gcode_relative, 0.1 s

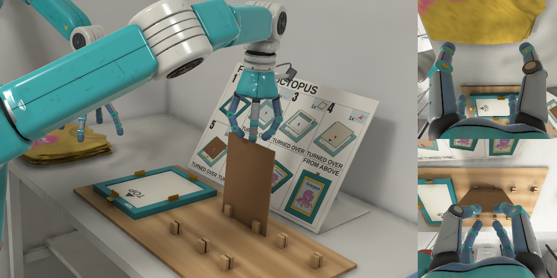R 586 -218 967, 1 0 -100, -59 -81 0, 32, tips 0 -23 123, 22 0 123, 0 23 123, -22 0 123. L 408 203 864, 0 -1 -100, 60 80 0, 126, tips 0 72 123, 73 0 123, 0 -73 123, -73 0 123. Base. Camera -22 -1038 1300, 50 80 -33, 86 -51 7

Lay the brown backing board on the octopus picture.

T1 G91 G1 X0.0 Y0.3 Z-6.7 A0.0 B0.0 C0.0 S23.7
T1 M100 (thumb) 0.0 1.1 0.0
T1 M100 (index) -1.3 0.0 0.0
T1 M100 (middle) 0.0 -1.2 0.0
T1 M100 (ring) 1.2 0.0 0.0
